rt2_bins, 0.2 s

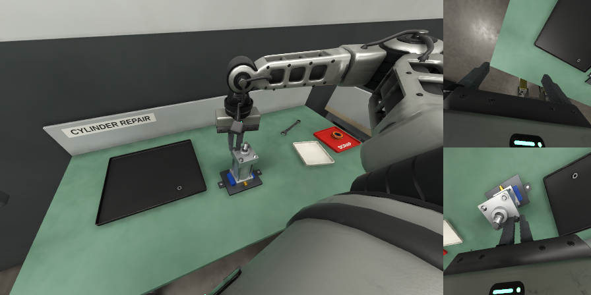R 362 -256 156, 0 1 -100, 44 90 1, 12. L 395 257 253, 0 0 -100, 0 -100 0, 110. Base. Head -33 45. Camera 108 -44 476, 59 -39 -71, -54 -84 0

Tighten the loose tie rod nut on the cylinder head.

0 128 130 128 127 129 167 192 128 128 128 128 128 128 0 128 128 128 128 128
